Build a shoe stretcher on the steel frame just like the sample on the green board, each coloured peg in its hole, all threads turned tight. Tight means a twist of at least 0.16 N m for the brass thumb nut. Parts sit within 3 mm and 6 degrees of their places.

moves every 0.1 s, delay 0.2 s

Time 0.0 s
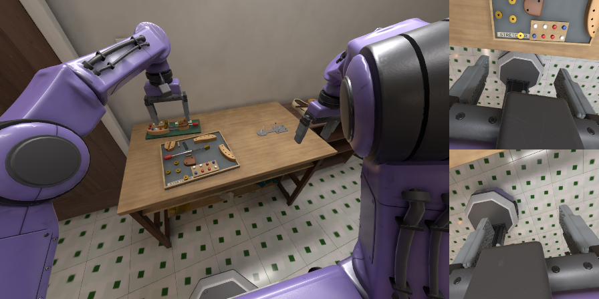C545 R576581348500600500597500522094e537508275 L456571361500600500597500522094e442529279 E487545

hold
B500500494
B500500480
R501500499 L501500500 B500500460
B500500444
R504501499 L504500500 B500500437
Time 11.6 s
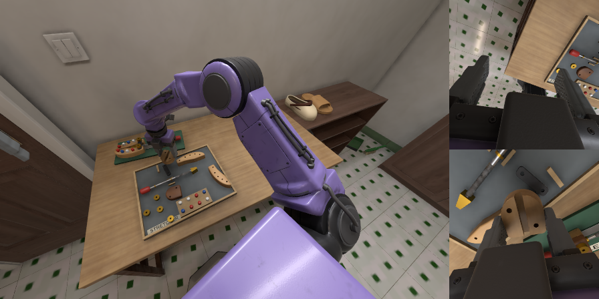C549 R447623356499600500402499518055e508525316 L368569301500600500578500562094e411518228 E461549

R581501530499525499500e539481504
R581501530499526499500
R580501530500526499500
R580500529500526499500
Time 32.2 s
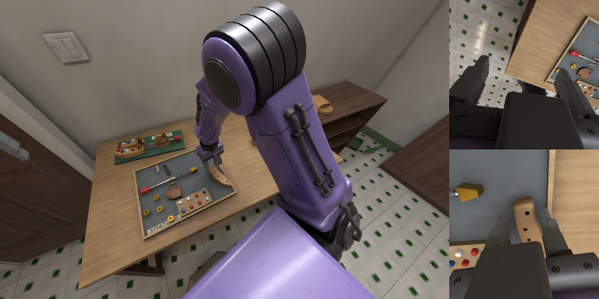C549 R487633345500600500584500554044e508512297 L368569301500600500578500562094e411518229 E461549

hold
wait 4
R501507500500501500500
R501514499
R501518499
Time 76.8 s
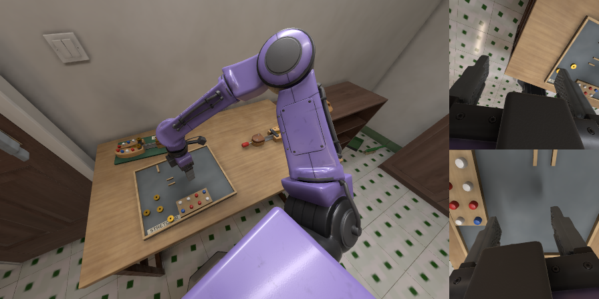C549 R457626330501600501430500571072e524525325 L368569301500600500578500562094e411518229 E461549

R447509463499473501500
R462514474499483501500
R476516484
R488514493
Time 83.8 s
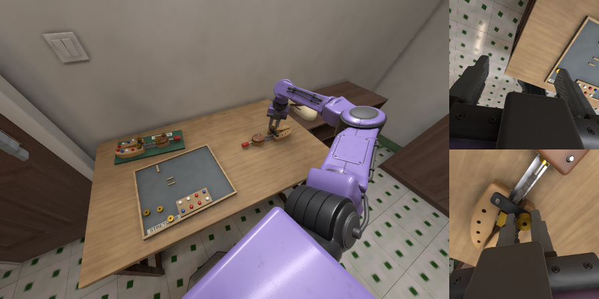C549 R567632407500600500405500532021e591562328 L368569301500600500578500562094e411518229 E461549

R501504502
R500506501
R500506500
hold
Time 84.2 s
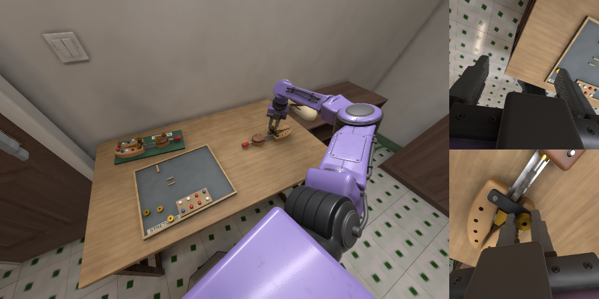C549 R568633408500600500405500532021e590561329 L368569301500600500578500562094e411518229 E461549

R500502500
hold
hold
R500502499500522500500
R500502499500545500500e501501500
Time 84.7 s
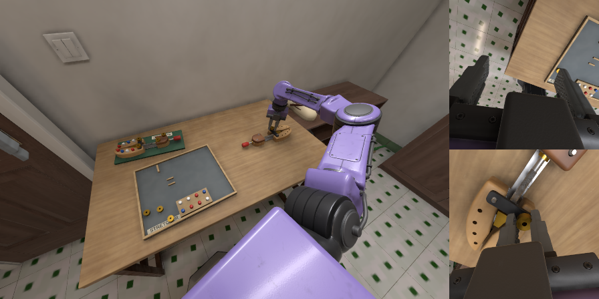C549 R568634409500600500406500533020e590561330 L368569301500600500578500562094e411518229 E461549

R500502499500566500500
R500502499500572500500
R500502499500574500500
R500502499500574500500
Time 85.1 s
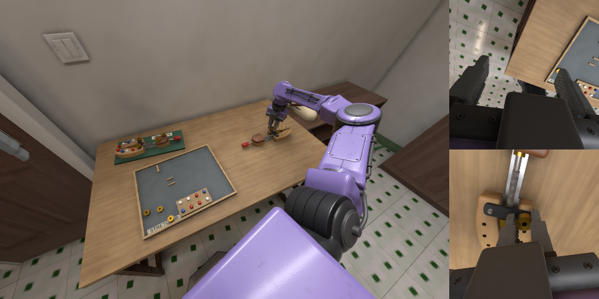C549 R568634409500600500439500579020e590561330 L368569301500600500578500562094e411518229 E461549

R500502499500574500500
R500502499500575500500
R500502499500575500500e495489501
R500502499500575500500
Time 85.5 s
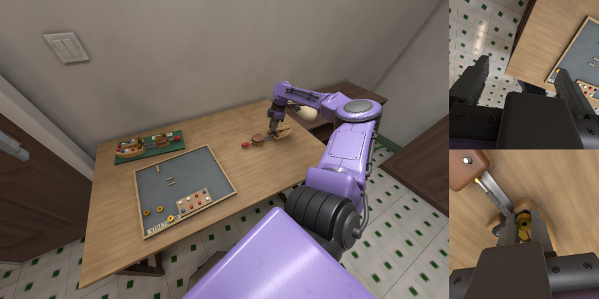C549 R568634409500600500517500599020e588557330 L368569301500600500578500562094e411518229 E461549

R500502499500574500500
R500501499500574500500
R500501499500574501500e489485504
R500501499500574501500
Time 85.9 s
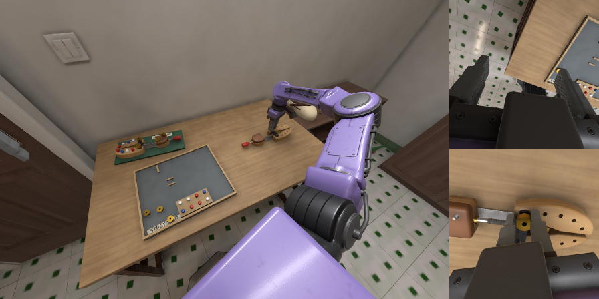C549 R568634409500600500585500553020e585553331 L368569301500600500578500562094e411518229 E461549

R500501499500574500500e487486503
R500501499500574500500
R500500499500574500500
R500500499500574501500e482484504
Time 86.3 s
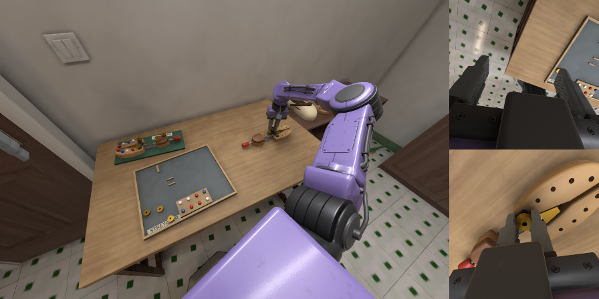C549 R568634409500600500596500473020e581547332 L368569301500600500578500562094e411518229 E461549

R500500499500574500500
R500500499500574500500
R500500499500574500500e478488505
R500500500500570500500
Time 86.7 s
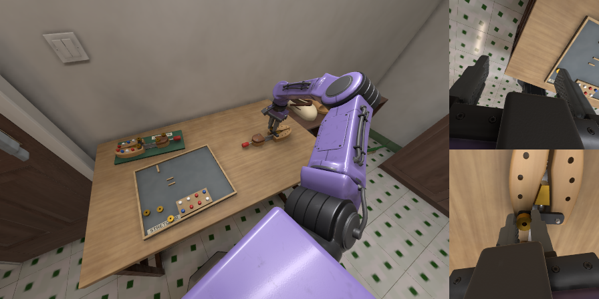C549 R568634408500600500545500411020e574542333 L368569301500600500578500562094e411518229 E461549

R500500500500551500500
hold
hold
hold
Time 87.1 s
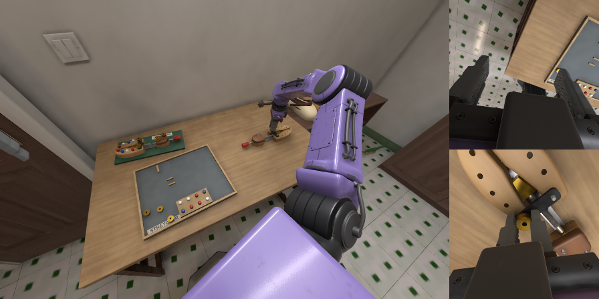C549 R568634408500600500483500402020e569540334 L368569301500600500578500562094e411518229 E461549

hold
R500500500500500500510
R500500500500500500508
hold
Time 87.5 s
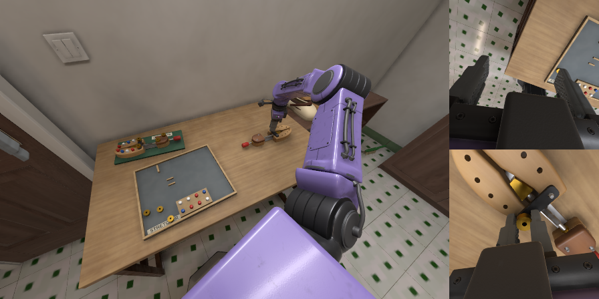C549 R568634408500600500481500402025e569540334 L368569301500600500578500562094e411518229 E461549

hold
R500500500500496500500
R500499500500476500500
R500499500500452500500e517507496
R500499500500433500500
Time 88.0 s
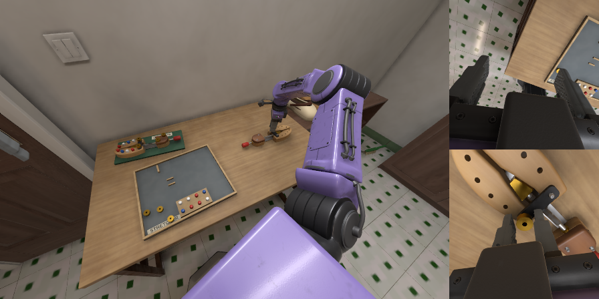C549 R568634408500600500483500401028e569540334 L368569301500600500578500562094e411518229 E461549

R500500499500426500500
R500500500500424500500e523515496
R500500500500423500500
R500500500500423500500
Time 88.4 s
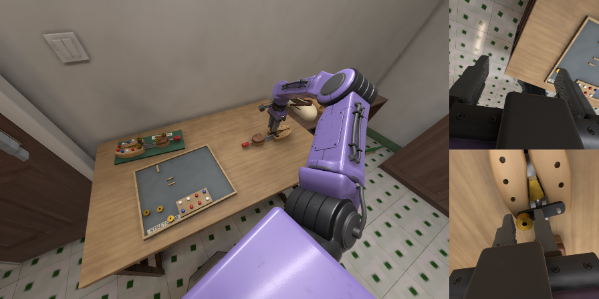C549 R568634408500600500551500414028e576543333 L368569301500600500578500562094e411518229 E461549

R500500500500423500500e520518495
R500500499500423500500
R500500500500423500500
R500500500500423500500e514519497
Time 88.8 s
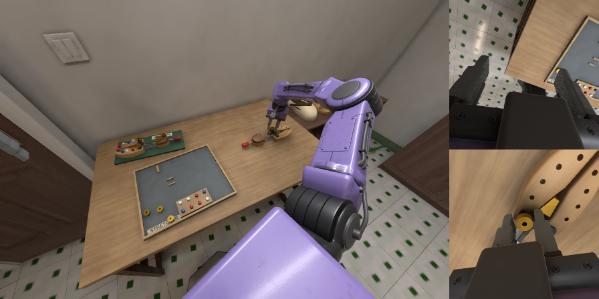C549 R568634408500600500599500484028e583549331 L368569301500600500578500562094e411518229 E461549

R500500500500423500500
R500500500500423500500
R500500500500423500500
R500500500500423499500
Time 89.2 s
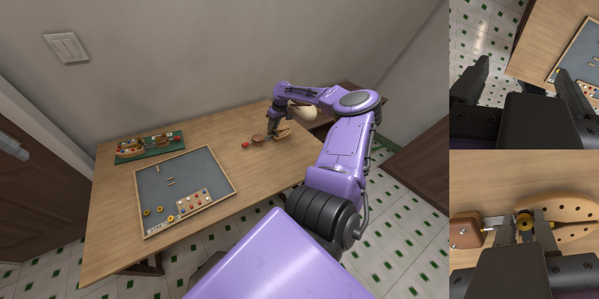C549 R568634408500600500575500566028e587555330 L368569301500600500578500562094e411518229 E461549

R500500500500423499500e507514497
R500500500500423500500
R500500500500423500500
R501500500500423500500
